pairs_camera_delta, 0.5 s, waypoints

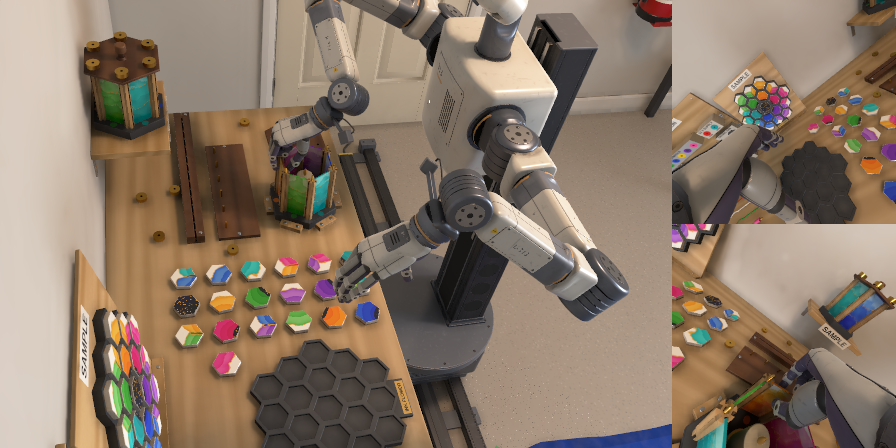R -119 -131 1541, -25 66 70, -95 -4 -31, 5, tips 15 32 124, 16 62 126, 7 42 72, -10 41 63, -22 39 56. L 63 92 1129, -11 66 74, 97 -9 22, 96, tips 15 12 123, 21 -106 124, 4 -106 125, -13 -107 122, -28 -104 102. Base. Camera 1197, 11 -66 -74

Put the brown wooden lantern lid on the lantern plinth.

R: position x=+2 y=-13 z=-15 grip=+2 thumb thumb_x=-1 thumb_y=-4 thumb_z=+0 index index_x=-1 index_y=+3 index_z=+0 middle middle_x=+0 middle_y=+1 middle_z=+2 ring ring_x=+0 ring_y=-1 ring_z=+3 little little_x=+0 little_y=-1 little_z=+4 | L: position x=+1 y=+0 z=+0 | base forward=+0 left=-1 turn_left=+0.0
